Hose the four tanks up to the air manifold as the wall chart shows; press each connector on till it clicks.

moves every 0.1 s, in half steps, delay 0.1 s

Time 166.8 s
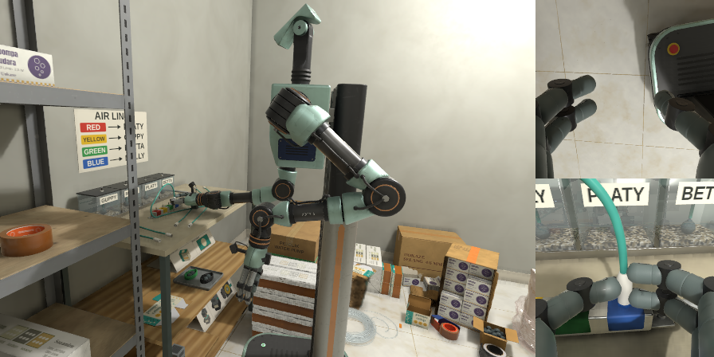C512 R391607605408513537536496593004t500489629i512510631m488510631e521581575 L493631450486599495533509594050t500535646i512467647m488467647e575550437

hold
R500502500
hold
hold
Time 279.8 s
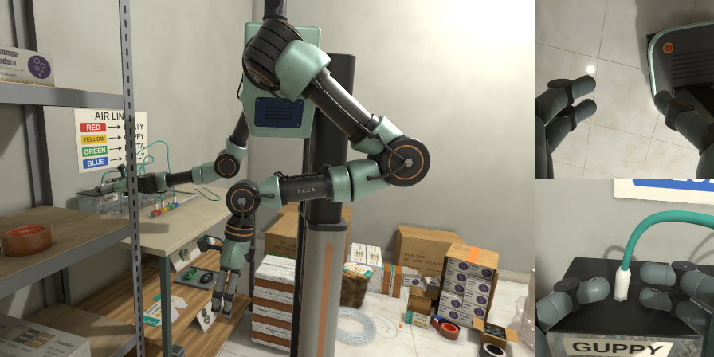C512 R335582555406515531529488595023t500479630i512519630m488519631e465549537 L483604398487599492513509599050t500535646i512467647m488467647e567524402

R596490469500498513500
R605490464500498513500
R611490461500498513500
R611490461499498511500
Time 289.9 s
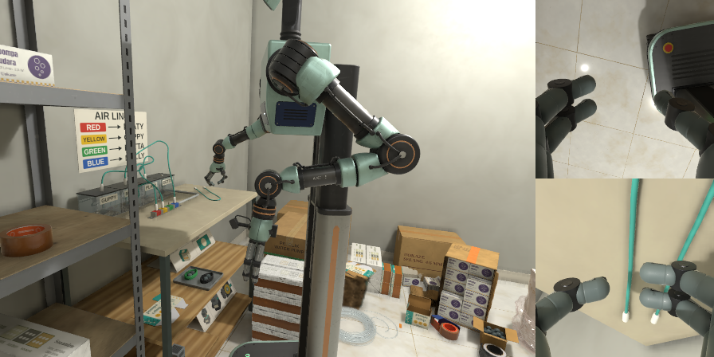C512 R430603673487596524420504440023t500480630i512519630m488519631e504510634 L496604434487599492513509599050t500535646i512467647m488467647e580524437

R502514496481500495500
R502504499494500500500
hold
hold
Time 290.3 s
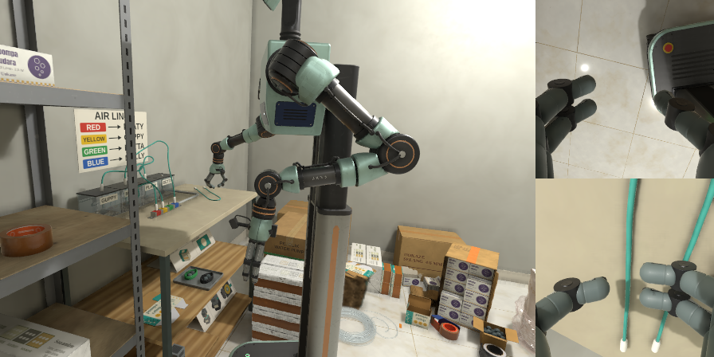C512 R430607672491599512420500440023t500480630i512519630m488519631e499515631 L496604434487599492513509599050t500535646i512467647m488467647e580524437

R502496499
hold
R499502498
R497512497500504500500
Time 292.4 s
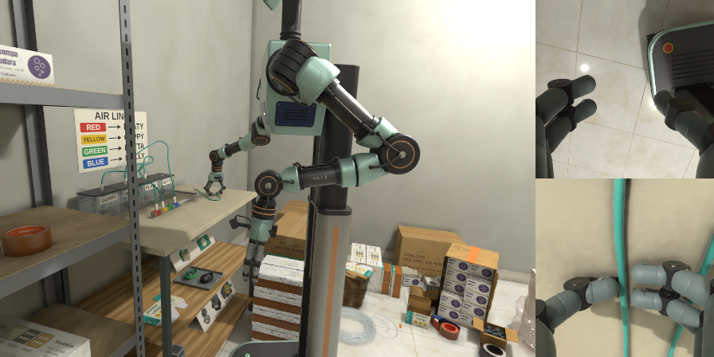C512 R429617671491599513417500445008t500487630i512512630m488511631e493524624 L496604434487599492513509599050t500535646i512467647m488467647e580524437

Rt500504500i500496501m500495500
Rt500504500i500496501m500495500
Rt500505500i500496501m500495500
Rt500505499i500495500m500494499
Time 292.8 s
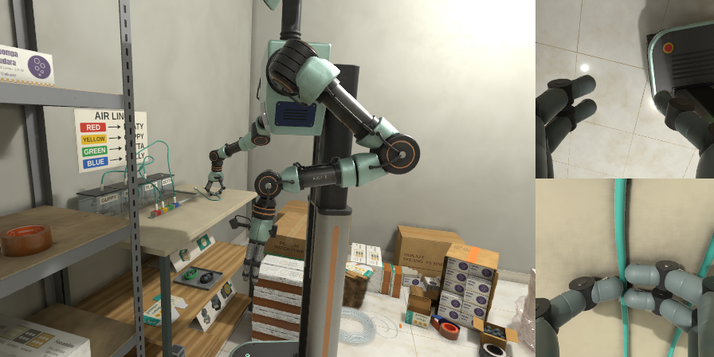C512 R429617671491599513417500445000t500490630i512508630m488506631e493524624 L496604434487599492513509599050t500535646i512467647m488467647e580524437

Rt500500499i500495500m500498499
Rt500500498i500494499
Rt500505496i500497498m500496497
R503502500t500513492i500492495m500490494
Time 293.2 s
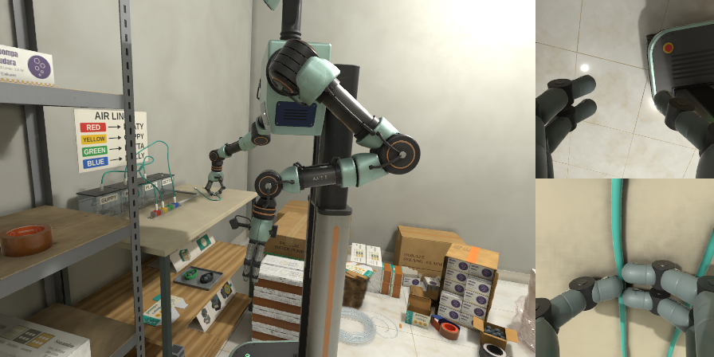C512 R429617671491599513417500445000t500489631i512505631m488505632e493524624 L496604434487599492513509599050t500535646i512467647m488467647e580524437

Rt500520485i500487490m500485489
R502498499t500523482i500484488m500482487
R502492496t500522482i500484489
R508486485500506500500
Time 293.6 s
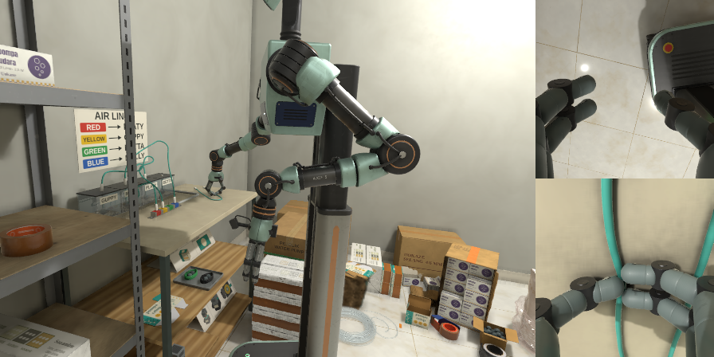C512 R429617671492599513417500445000t500491631i512506630m488505631e493524624 L496604434487599492513509599050t500535646i512467647m488467647e580524437

R514484470501512502500t500521483m500482488
R523486449501518502500t500518486i500487491m500485490
R532492429500524500500t500515489i500490493m500487492
R537496419499526498500t500513491i500491495m500489494
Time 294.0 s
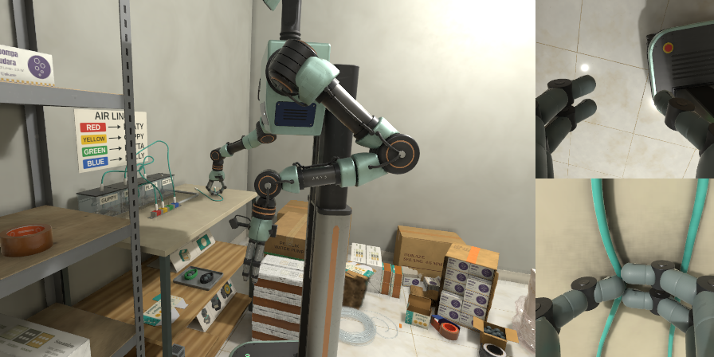C512 R432615665492599514412500452000t500491631i512506631m488505631e501521627 L496604434487599492513510599050t500535646i512467647m488467647e580524437

R535498421500526500500t500515489i500490493m500487492
R532498420500528500500t500517487i500488492m500486491
R534498419497528500500t500514489i500490493m500488492
R531502432497524500500t500512491i500491494m500489493
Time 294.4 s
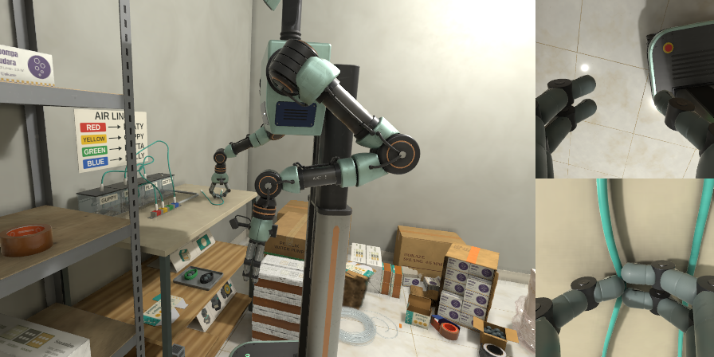C512 R440615648495599516404500471000t500491631i512506631m488505632e511517630 L496604434487599492513510599050t500535646i512467647m488467647e580524437

R526506444500520500500i500492495m500490494
R514508464500514500500
R506506485
R500504494t500508493i500495496m500494495
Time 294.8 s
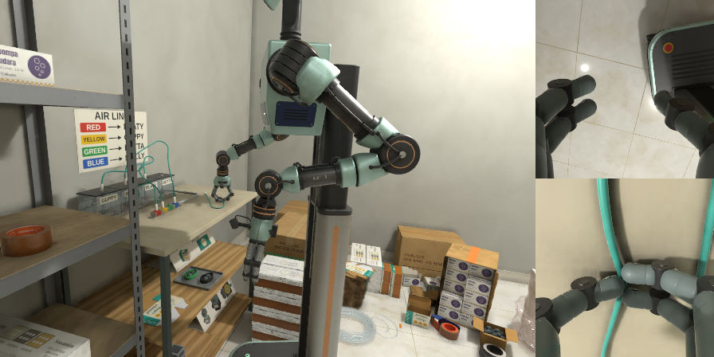C512 R445616636498599516401500485000t500491631i512506631m488505632e515518629 L496604434487599492513509599050t500535646i512467647m488467647e580524437

Rt500499496i500504498m500504498
Rt500491498i500511499m500512499
Rt500489499i500513500m500514500
Rt500490501
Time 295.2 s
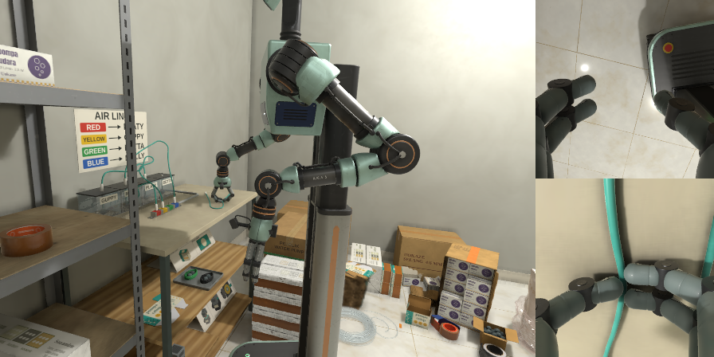C512 R445617635498599516401500486003t500489629i512510630m488509630e515519628 L496604434487599492513509599050t500535646i512467647m488467647e580524437

Rt500495501
Rt500499500m500502500
hold
R500490500
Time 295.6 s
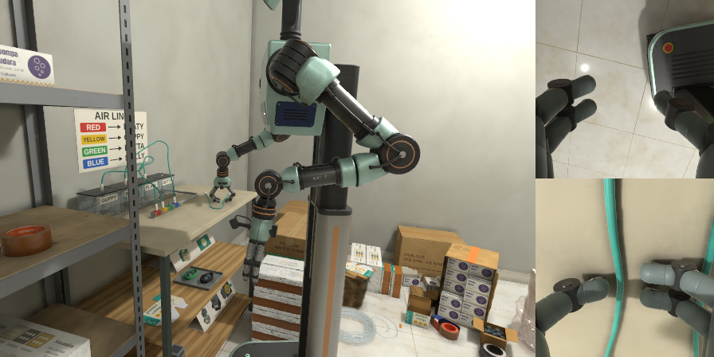C512 R445617635498599515401500486023t500480629i512519630m488519631e515519628 L496604434487599492513509599050t500535646i512467647m488467647e580524437

R502480499
R502468499i500499500
R502456499
R500460497
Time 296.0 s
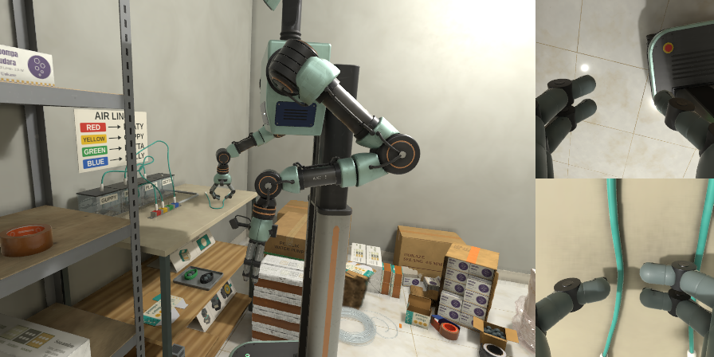C512 R445611636497599516401500486022t500480629i512519630m488519631e515514631 L496604434487599492514509599050t500535646i512467647m488467647e580524437

R500474497
R500486497
hold
hold
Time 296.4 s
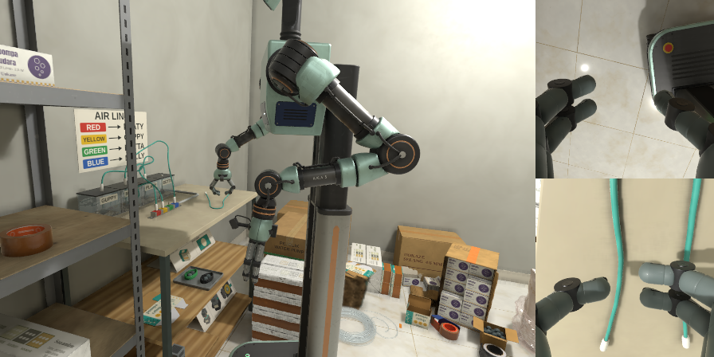C512 R445607635498599516401500486022t500480629i512519630m488519631e512504636 L496604434487599492513509599050t500535646i512467647m488467647e580524437

R497482500501498492500
R496462501502494480500
R491438508499488467500
R490420519497484459500
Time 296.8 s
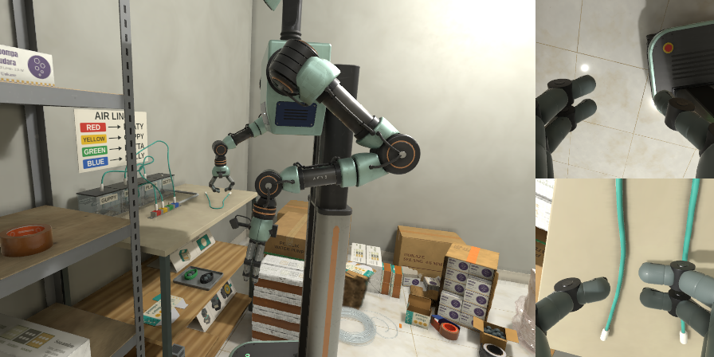C512 R445601636507598516402510482022t500480629i512519630m488519631e509504637 L496604434487599492513510599050t500535646i512467647m488467647e580524437

R495416544497486459500
R498422567498488463500
R504438586497494469500
R510450596495498473500
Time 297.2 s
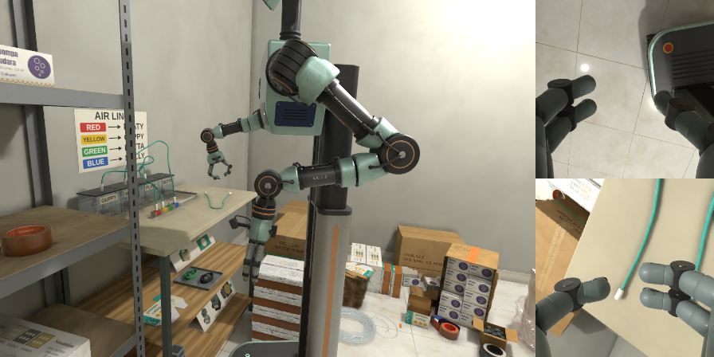C512 R444584647534593515411537472022t500480629i512519630m488519631e501505636 L496604434487599492513509599050t500535646i512467647m488467647e580524437

R513462599496500480500
R513470596498502486500
R511474588499502490500
R509478573
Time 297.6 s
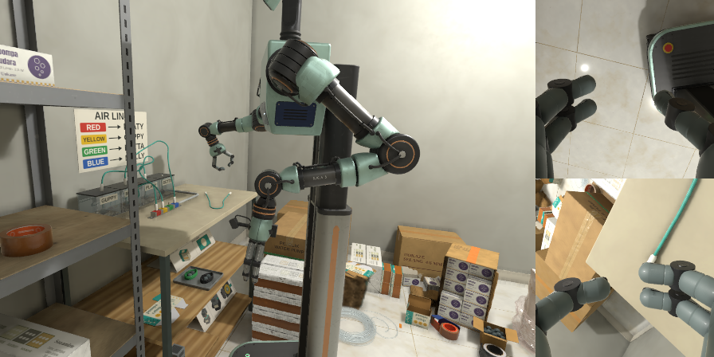C512 R447576669546588511417547471022t500480629i512519630m488519631e493509633 L496604434487599492513509599050t500535646i512467647m488467647e580524437

R507486552503498497500
R504492530
R503494513
hold
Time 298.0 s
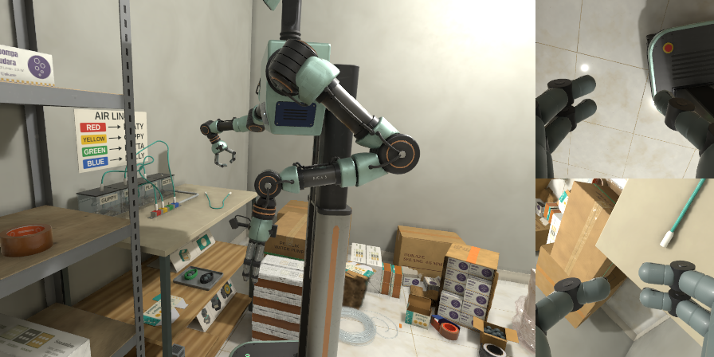C512 R448574679548587511418549471022t500480629i512519630m488519631e487509632 L496604434487599492513509599050t500535646i512467647m488467647e580524437

hold
hold
R502504499 L502504499
R500516497e500520500 L502518499e500518503
R500532497e500536500 L500534497e501536502
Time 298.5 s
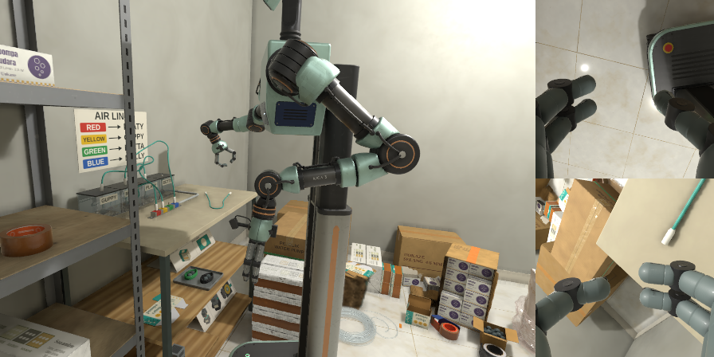C512 R448574679548587512418549471022t500480629i512519630m488519631e487509632 L496605434487599492514509599050t500535646i512467647m488467647e580524437

R500542497e499544498 L500544497e498544501
R502542499e497542497 L500542500e500540503
R502536499e500540500 L502538499e500538503
R502520499e503528503 L502522499e502530499
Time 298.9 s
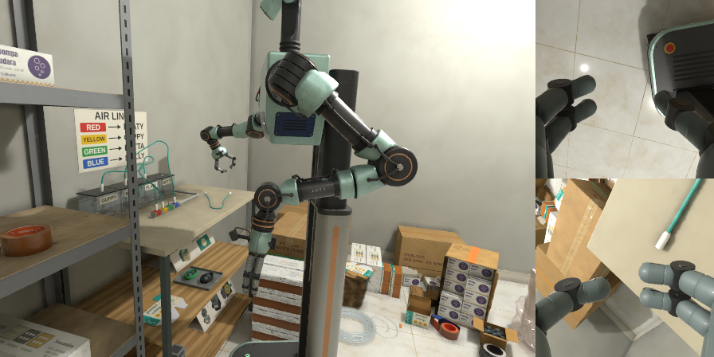C512 R448583679548587512418549471022t500480629i512519630m488519631e487518631 L496614434487599492514509599050t500535646i512467647m488467647e579533438

hold
hold
L500500497
R500500497
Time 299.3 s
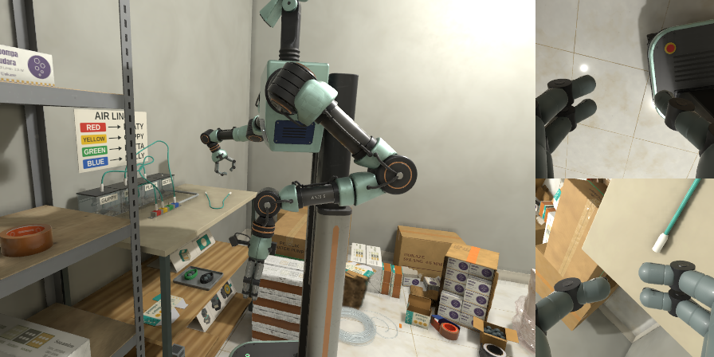C512 R448586679548587512418549471022t500480629i512519630m488519631e487521632 L496616434487599492513509599050t500535646i512467647m488467647e580536437

hold
R500490497
R499476496497502500500
R485462492494500505500
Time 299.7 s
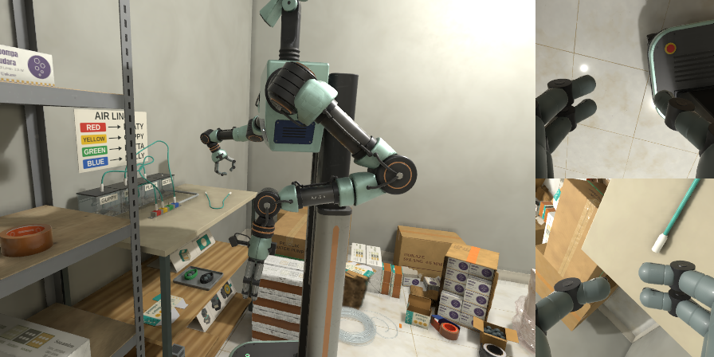C512 R448585679548587512418549471022t500480629i512519630m488519631e487521632 L496617434487599492514509599050t500535646i512467647m488467647e580536437

R460452487493496514500
R436464480494492524500
R421500475494490534500
R414536475497490537500
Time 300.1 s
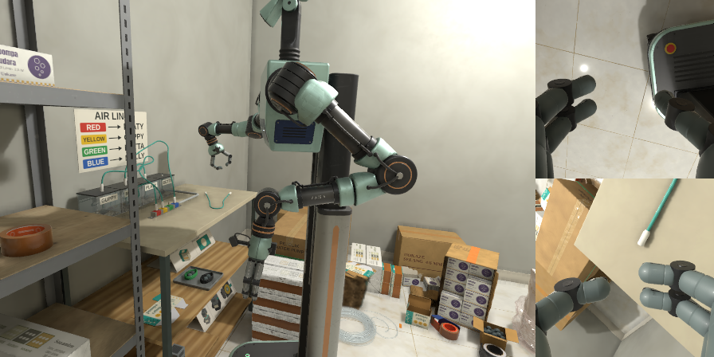C512 R439578676539592509414539467022t500480629i512519630m488519631e486517633 L496617434487599492513509599050t500535646i512467647m488467647e580536437

R418560483501490538500
R427574491504492539500
R446578495506496535500
R466576497506498529500
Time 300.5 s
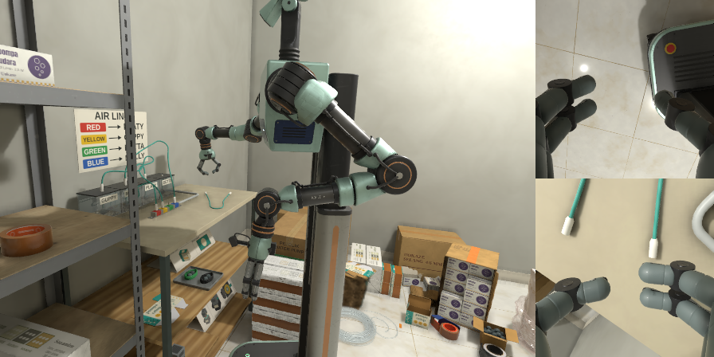C512 R421590673511599510409514460022t500480629i512519630m488519631e484523630 L496617434487599492514509599050t500535646i512467647m488467647e580537437

R485566497505498522500
R497550500505500512500
R502530499504500507500
R502516499
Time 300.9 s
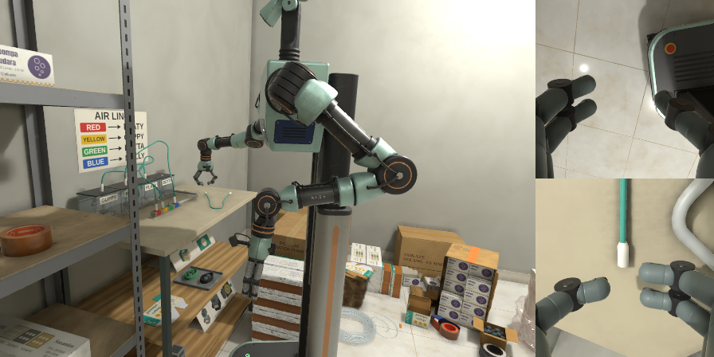C512 R415604673495599514408501460022t500480629i512519630m488519631e486529627 L496617434487599492513509599050t500535646i512467647m488467647e580536437

hold
hold
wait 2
R502508499501502502500
R503520497503506500500
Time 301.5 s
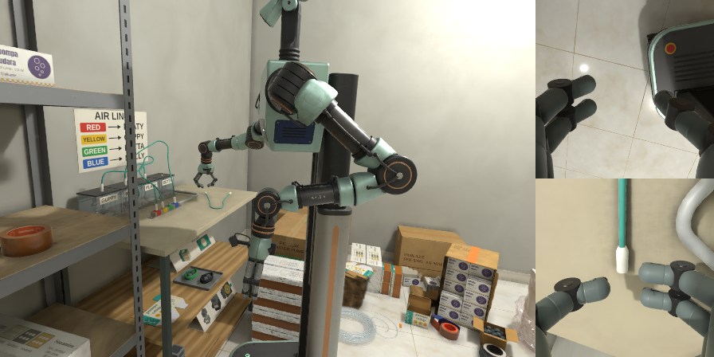C512 R415607673494599514409500459022t500480629i512519630m488519631e486530627 L496617434487599492514509599050t500535646i512467647m488467647e580537437

R502532496503508500500
R500536497504508502500
R502532499
R502522499
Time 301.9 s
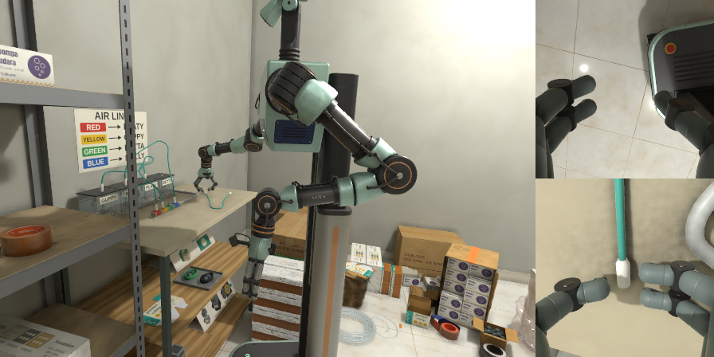C512 R415614673494598517407500464022t500480629i512519630m488519631e485533624 L496617434487599492513509599050t500535646i512467647m488467647e580537437

R502514499
R500508497
Ri500501501
hold
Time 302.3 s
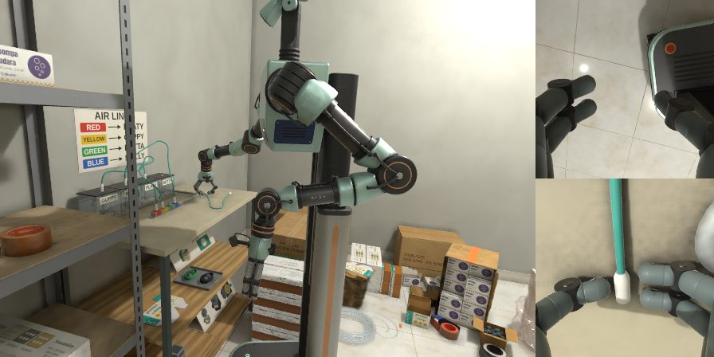C512 R415617673494598517406500465022t500480629i512518629m488519631e483535622 L496617434487599492513509599050t500535646i512467647m488467647e580536437

hold
Rt500505500i500497501m500495500
hold
R504502499i500496501m500495500
Rt500503500i500497501m500495500
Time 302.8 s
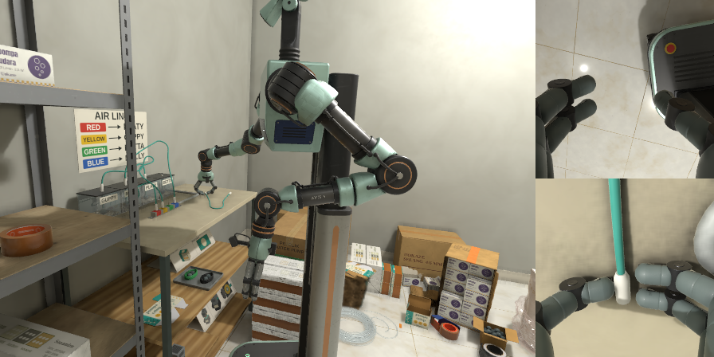C512 R415617673493598517406500465014t500484629i512515629m488516631e482535622 L496617434487599492513509599050t500535646i512467647m488467647e580537437

Rt500503500i500497501m500495500
Ri500497502m500495500
Rt500499500i500497502m500498500
Rt500498500i500497502m500501500
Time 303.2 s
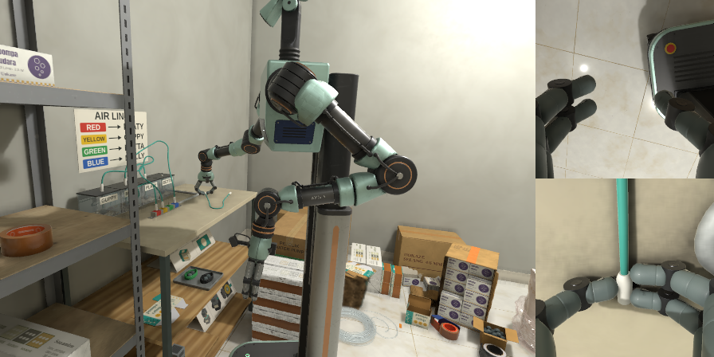C512 R415617673493598517406500465008t500486630i512512629m488511631e483535622 L496617434487599492513509599050t500535646i512467647m488467647e580537437

Rt500503498i500499500m500497498
Rt500512493i500494497m500490495
Rt500519488i500489493m500484491
Rt500519487i500486492m500483490
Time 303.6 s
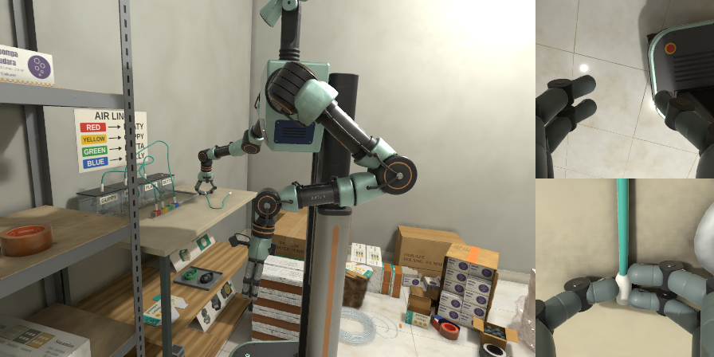C512 R415617673493598517406500465005t500488628i512510629m488510630e483535622 L496617434487599492513509599050t500535646i512467647m488467647e580537437

Rt500519487i500485492
hold
Rt500519486i500484491m500482489
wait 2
R503474500494512505500
R500444494486524512500
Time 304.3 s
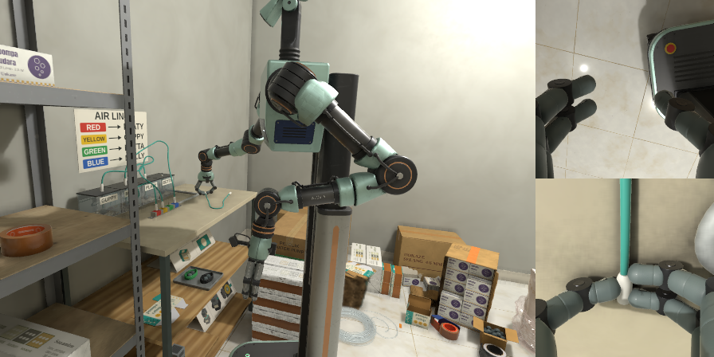C512 R415617673493598517406500465005t500488629i512510630m488510631e483535622 L496617434487599492513509599050t500535646i512467647m488467647e580537437

R496428470474534516500t500518487i500485491m500483489
R495430439463542518500t500516489i500487493m500484491
R492448410457544518500t500518487i500485491m500483489
R488472392455544515500t500520485i500484490m500481488
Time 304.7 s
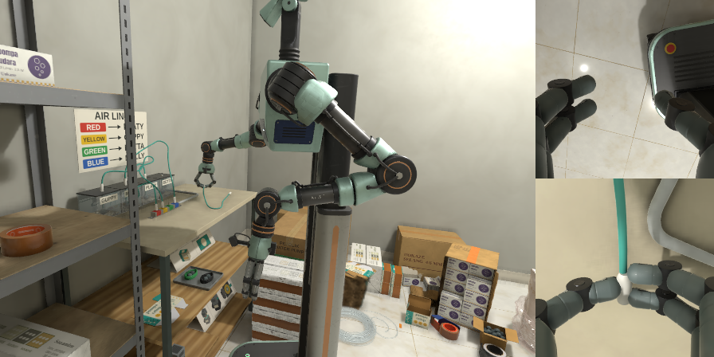C512 R414605666485599502402485490004t500488629i512510630m488510631e492526631 L496617434487599492513510599050t500535646i512467647m488467647e580537437

R486490387456540513500
R480498383455538515500
R479502387457534518500
R476504387459534519500
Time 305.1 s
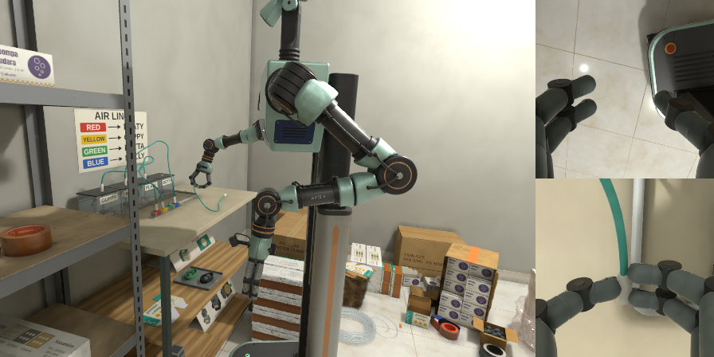C512 R410601642471593478406477527004t500489629i512510630m488510631e499520635 L496617434487599492513509599050t500535646i512467647m488467647e580537437

R476504384458536522500
R476504387459536526500
R477502386458538530500
R478498390459542532500
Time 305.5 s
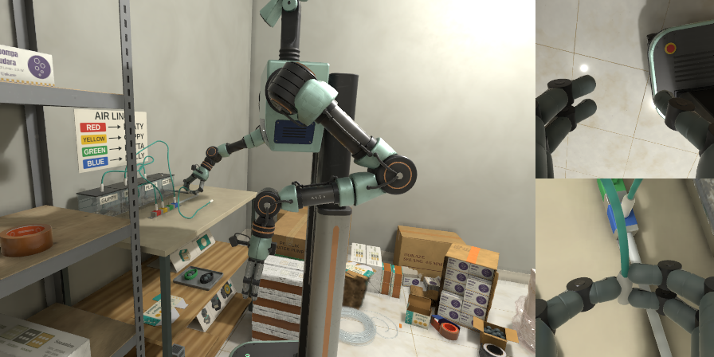C512 R404603617449577462421476557004t500489629i512510630m488510631e506523634 L496617434487599492513510599050t500535646i512467647m488467647e580537437

R480492407464542535500
R478484421467544535500t500518487i500485491m500483489
R478478443473542533500t500520485i500483490m500481488
R478474458477540532500t500518487i500485491m500483489
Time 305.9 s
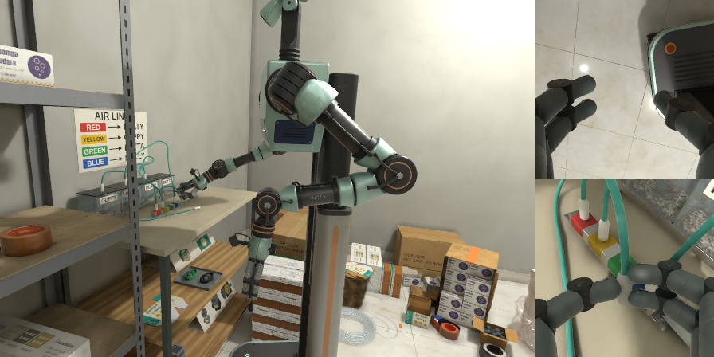C512 R399601597420550466451479585004t500489629i512510630m488510631e517537624 L496617434487599492513510599050t500535646i512467647m488467647e580537437

R478474474483538530500t500520485i500483489m500481488
R477474485487536524500t500517488i500486491m500483490
R476482494490540522500t500516489i500487492m500484491
R476494502490546519500t500515490i500488493m500485492
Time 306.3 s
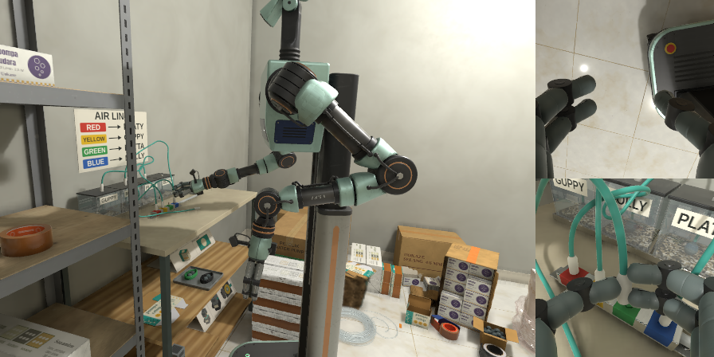C512 R394595592405527486482484597004t500488629i512510630m488509631e523550609 L496617434487599492513509599050t500535646i512467647m488467647e580537437

R477512506490548513500t500517489i500487492m500484491
R478530508494546508500t500515490i500488493m500486491
R482534507495538504500m500485491
R488526502497524500500t500516489 L500500500
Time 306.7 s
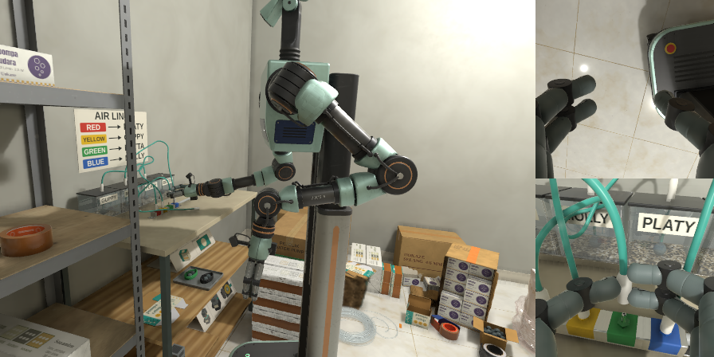C512 R388597594403517519518491598004t500488630i512510631m488509632e520562589 L496617434487599492513509599050t500535646i512467647m488467647e580537437

R494514500499512498500t500515490
hold
R500500500
hold
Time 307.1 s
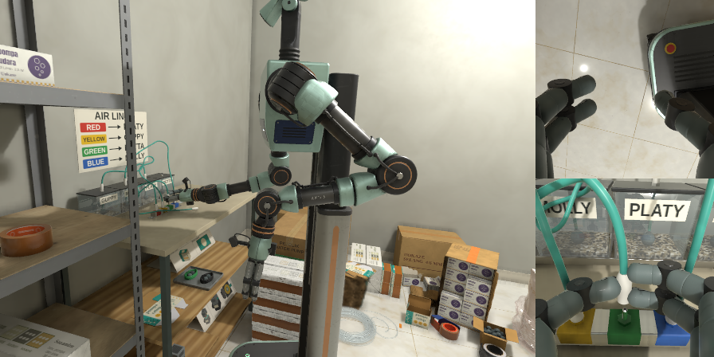C512 R387601594406517530529492595004t500488630i512510631m488509632e516565581 L496617434487599492514509599050t500535646i512467647m488467647e580537437

hold
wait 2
R501500502
hold
hold
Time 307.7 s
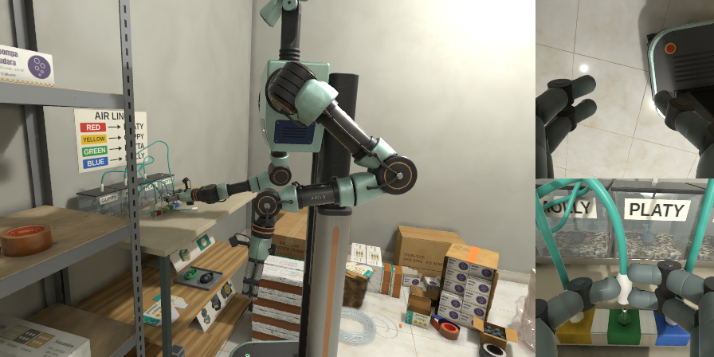C512 R387601595406517530529492595004t500488630i512510631m488509632e516565581 L496617434487599492513509599050t500535646i512467647m488467647e580537437

R501502502
R503506500499500498500
R502508499
R503510497497500500500
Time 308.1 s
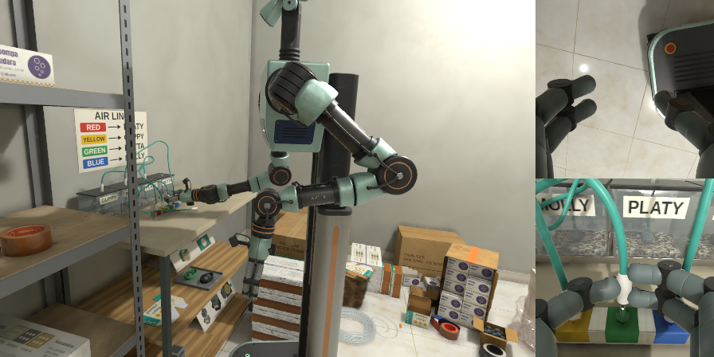C512 R387602595406518530529492595004t500488630i512510631m488509632e516565582 L496617434487599492513509599050t500535646i512467647m488467647e580537437

R502512499
R502512499
R500510500
R500512500t500517488i500486492m500484490
